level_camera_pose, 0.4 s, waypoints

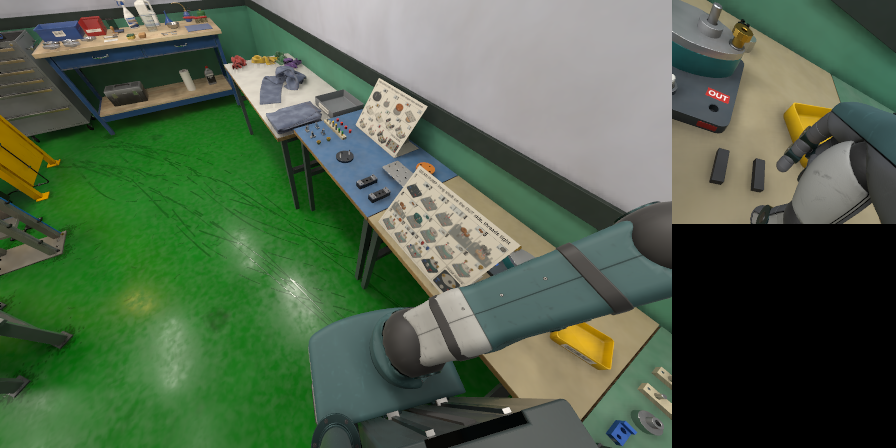R 596 741 192, 0 100 9, 100 -1 8, 23, tips 15 21 124, 16 74 125, 6 43 74. Base. Camera 818, 0 80 60, 100 0 0
R649685298500600509600499508023t500500500i500500500m500500500 B500500500

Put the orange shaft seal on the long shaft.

R643689293500600500598500518024i500501500
